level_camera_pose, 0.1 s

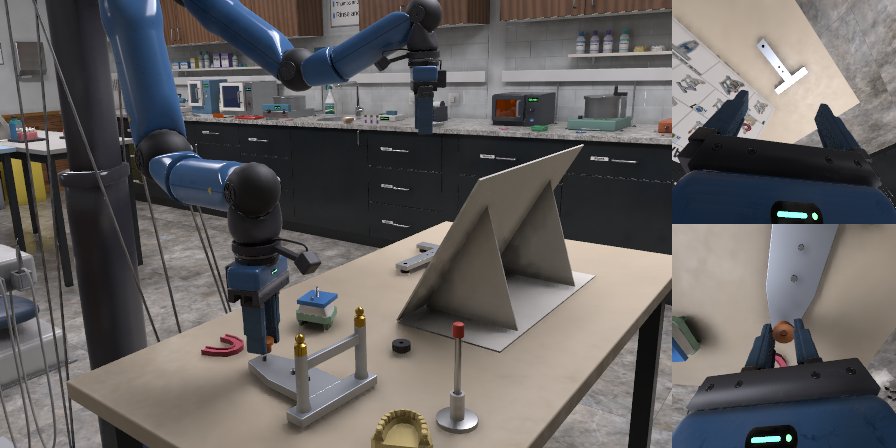R -120 389 834, 0 100 0, -37 0 -93, 29. L 180 138 1324, 0 100 0, 6 0 100, 94. Base. Camera 439, -1 25 97, 100 4 0
R470597459500600500463500407029 L545535581500600500506500600094 B500500500

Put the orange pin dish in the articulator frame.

R470597459500600500463500407000 L545534581
